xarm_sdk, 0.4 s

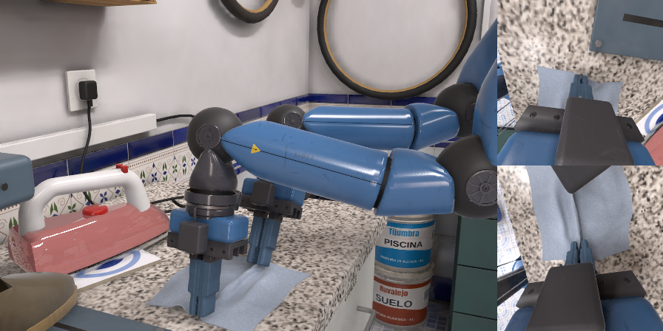R 513 188 878, 3 48 -88, 100 -5 0, 8. L 522 352 876, 2 19 -98, 100 -5 1, 2. Camera 206 874 1208, 42 -88 -23, -91 -42 -1
right.set_servo_cartesian([512.6, 188.0, 878.4, 179.8, -28.4, 87.0])
right.set_gripper_position(69)
left.set_servo_cartesian([521.9, 352.0, 875.6, 179.5, -10.7, 87.0])
left.set_gripper_position(17)

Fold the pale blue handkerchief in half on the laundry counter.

right.set_servo_cartesian([512.8, 187.8, 882.6, 179.5, -28.2, 87.2])
right.set_gripper_position(0)
left.set_servo_cartesian([522.0, 352.1, 880.2, 179.4, -10.9, 87.0])
left.set_gripper_position(1)
